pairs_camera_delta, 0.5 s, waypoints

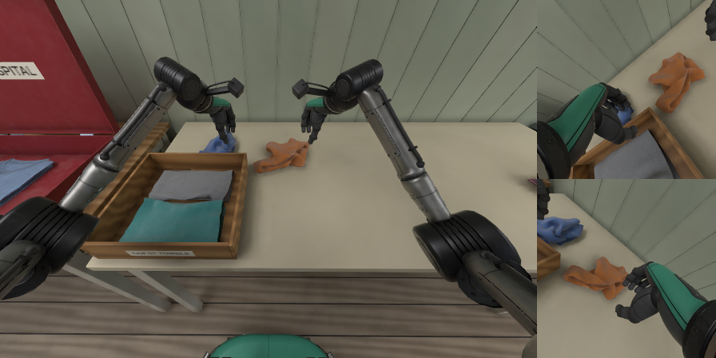R 121 -136 541, -8 64 76, -14 -77 63, 40, tips 15 20 124, 21 75 125, 4 74 125, -13 75 122, -28 77 109. L -122 -136 543, 8 65 76, -14 76 -64, 39, tips 15 -20 124, 21 -74 125, 4 -74 125, -13 -75 122, -27 -77 109. Base. Head 0 36. Camera 472, 0 -71 -71

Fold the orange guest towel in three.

R: position x=-1 y=+0 z=-1 rotation rx=+0.1 ry=+0.1 rz=-0.1 grip=+1 thumb thumb_x=+0 thumb_y=-1 thumb_z=+0 index index_x=+0 index_y=+0 index_z=+0 middle middle_x=+0 middle_y=+0 middle_z=+0 ring ring_x=+0 ring_y=+0 ring_z=+0 little little_x=+0 little_y=+0 little_z=+0 | L: position x=-1 y=+0 z=-2 rotation rx=+0.1 ry=+0.1 rz=-0.1 grip=+1 thumb thumb_x=+0 thumb_y=+1 thumb_z=+0 index index_x=+0 index_y=+0 index_z=+0 middle middle_x=+0 middle_y=+0 middle_z=+0 ring ring_x=+0 ring_y=+1 ring_z=+0 little little_x=+0 little_y=+0 little_z=+0 | base forward=+53 left=-89 turn_left=+0.0
